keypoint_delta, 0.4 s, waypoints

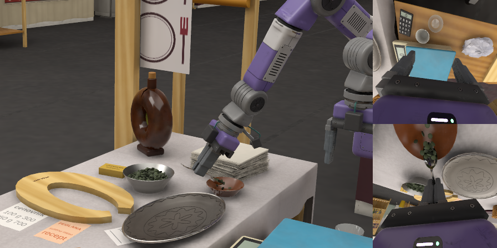R 55 540 1482, -50 86 2, 33 21 -92, 6. L 364 418 1223, 0 100 0, 85 0 -53, 94. Camera 616, 1 27 96, 100 -4 0

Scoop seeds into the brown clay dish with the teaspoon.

R540505518453463472447459483 L500500500
